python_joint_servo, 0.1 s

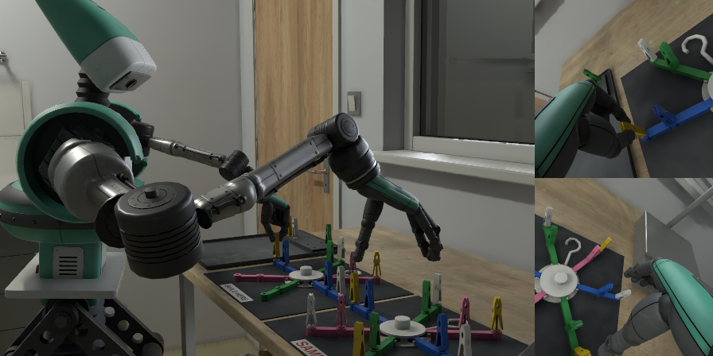R joints 61 65 -45 111 -120 79 -142, 524 -285 187, 0 0 -100, 100 0 0, 96, tips 15 -12 123, 21 106 124, 4 106 125, -13 107 122, -28 104 102. L joints 100 89 -110 131 43 -66 75, 427 337 81, 2 2 -100, -94 -34 -3, 0, tips 15 -36 124, 16 -57 125, 6 -45 63, -10 -42 56, -22 -42 51. Torso joints 302. Base. Camera 187 -1243 441, 14 98 -13, 99 -14 -2
right.servo_j([1.067, 1.137, -0.788, 1.942, -2.101, 1.378, -2.476])
right.gripper.move(0.096)
right.move_thumb(0.015, -0.012, 0.123)
right.move_index(0.021, 0.106, 0.124)
right.move_middle(0.004, 0.106, 0.125)
right.move_ring(-0.013, 0.107, 0.122)
right.move_little(-0.028, 0.104, 0.102)
left.servo_j([1.751, 1.545, -1.921, 2.292, 0.749, -1.155, 1.308])
left.gripper.move(0.000)
left.move_thumb(0.015, -0.036, 0.124)
left.move_index(0.016, -0.057, 0.125)
left.move_middle(0.006, -0.045, 0.063)
left.move_ring(-0.010, -0.042, 0.056)
left.move_little(-0.022, -0.042, 0.051)
torso.move(0.302)
base.move(0.000, 0.000, 0.000)

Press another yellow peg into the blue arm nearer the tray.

right.servo_j([1.068, 1.135, -0.788, 1.941, -2.102, 1.380, -2.476])
left.servo_j([1.748, 1.543, -1.924, 2.289, 0.747, -1.151, 1.309])
left.move_thumb(0.019, -0.065, 0.110)
left.move_index(0.022, -0.029, 0.111)
left.move_ring(-0.010, -0.043, 0.056)
